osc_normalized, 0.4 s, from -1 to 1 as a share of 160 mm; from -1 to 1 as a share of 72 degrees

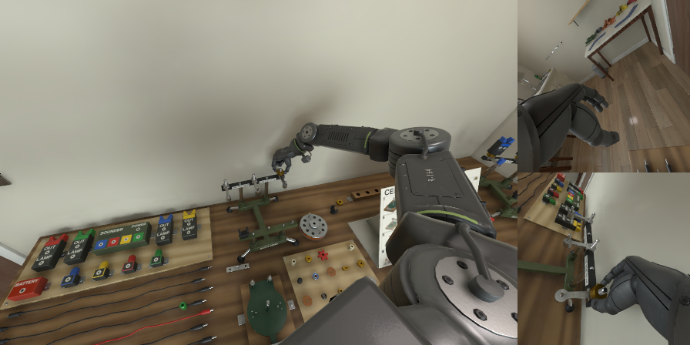R 568 -401 1024, -1 0 -100, 74 67 -1, 14, tips 12 20 105, 12 57 106, 5 37 62, -8 34 55, -18 33 50. L 469 685 1109, -1 0 -100, 8 -100 0, 44, tips 12 -11 105, 20 -67 105, 6 -68 105, -8 -34 55, -18 -33 50. Base. Head -30 43. Camera 126 -41 1543, 63 -37 -68, -51 -86 0

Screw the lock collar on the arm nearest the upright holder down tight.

[-0.008, -0.003, -0.005, -0.003, -0.004, -0.438, 1.00, 0.012, 0.090, -0.033, 0.023, -0.097, -0.038, 0.002, -0.002, -0.019, 0.000, 0.000, -0.014, 0.002, 0.002, -0.010, 0.000, 0.000, 0.000, 0.000, 0.000, 0.000, -0.10, 0.000, 0.000, 0.000, 0.000, 0.000, 0.000, 0.000, 0.000, 0.000, 0.000, 0.000, 0.000, 0.000, 0.000, 0.000, 0.000, 0.000, 0.000, 0.000, 0.000]
